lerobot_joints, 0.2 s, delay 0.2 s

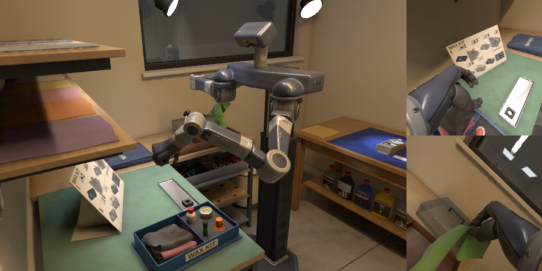R joints 97 93 92 93 -35 -107 -103, -175 -619 1114, 7 -39 -92, 20 -90 39, 0, tips 12 35 125, 19 49 125, 6 49 127, -10 43 56, -22 42 51. L joints 33 67 -57 83 77 -77 15, 547 55 1092, -22 -36 -91, -85 52 0, 34, tips 15 -22 124, 24 -71 125, 6 -71 125, -9 -40 66, -21 -39 60. Torso joints 636. Base. Camera 955 988 1576, -49 -80 -35, -85 53 -3
{"right_j1.pos": 96.9, "right_j2.pos": 92.6, "right_j3.pos": 91.6, "right_j4.pos": 93.0, "right_j5.pos": -34.6, "right_j6.pos": -107.5, "right_j7.pos": -103.4, "right_grip.pos": 0, "right_thumb_x.pos": 12.4, "right_thumb_y.pos": 35.1, "right_thumb_z.pos": 125.3, "right_index_x.pos": 18.9, "right_index_y.pos": 48.8, "right_index_z.pos": 124.9, "right_middle_x.pos": 5.9, "right_middle_y.pos": 49.0, "right_middle_z.pos": 127.0, "right_ring_x.pos": -9.9, "right_ring_y.pos": 43.0, "right_ring_z.pos": 55.9, "right_little_x.pos": -21.7, "right_little_y.pos": 41.7, "right_little_z.pos": 50.6, "left_j1.pos": 32.6, "left_j2.pos": 66.8, "left_j3.pos": -56.7, "left_j4.pos": 83.1, "left_j5.pos": 76.9, "left_j6.pos": -76.7, "left_j7.pos": 15.3, "left_grip.pos": 36, "left_thumb_x.pos": 14.9, "left_thumb_y.pos": -21.9, "left_thumb_z.pos": 124.2, "left_index_x.pos": 23.8, "left_index_y.pos": -71.3, "left_index_z.pos": 125.3, "left_middle_x.pos": 6.4, "left_middle_y.pos": -71.4, "left_middle_z.pos": 125.3, "left_ring_x.pos": -9.5, "left_ring_y.pos": -40.2, "left_ring_z.pos": 66.2, "left_little_x.pos": -21.1, "left_little_y.pos": -39.2, "left_little_z.pos": 59.9, "t1.pos": 636.3, "forward.pos": 0.0, "left.pos": 0.0, "turn_left.pos": 0.0}

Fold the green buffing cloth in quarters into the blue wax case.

{"right_j1.pos": 88.0, "right_j2.pos": 100.4, "right_j3.pos": 89.4, "right_j4.pos": 103.0, "right_j5.pos": -36.7, "right_j6.pos": -107.9, "right_j7.pos": -100.8, "right_grip.pos": 0, "right_thumb_x.pos": 18.0, "right_thumb_y.pos": 63.5, "right_thumb_z.pos": 114.5, "right_index_x.pos": 19.5, "right_index_y.pos": 35.0, "right_index_z.pos": 119.1, "right_middle_x.pos": 4.7, "right_middle_y.pos": 35.1, "right_middle_z.pos": 118.8, "right_ring_x.pos": -10.1, "right_ring_y.pos": 43.2, "right_ring_z.pos": 55.7, "right_little_x.pos": -21.3, "right_little_y.pos": 41.8, "right_little_z.pos": 50.5, "left_j1.pos": 32.6, "left_j2.pos": 66.7, "left_j3.pos": -56.8, "left_j4.pos": 83.1, "left_j5.pos": 76.8, "left_j6.pos": -76.6, "left_j7.pos": 15.2, "left_grip.pos": 36, "left_thumb_x.pos": 15.0, "left_thumb_y.pos": -21.9, "left_thumb_z.pos": 124.3, "left_index_x.pos": 24.2, "left_index_y.pos": -70.6, "left_index_z.pos": 125.3, "left_middle_x.pos": 6.3, "left_middle_y.pos": -71.4, "left_middle_z.pos": 125.3, "left_ring_x.pos": -9.5, "left_ring_y.pos": -40.2, "left_ring_z.pos": 65.5, "left_little_x.pos": -20.9, "left_little_y.pos": -39.2, "left_little_z.pos": 60.0, "t1.pos": 637.5, "forward.pos": 0.0, "left.pos": 0.1, "turn_left.pos": 0.0}
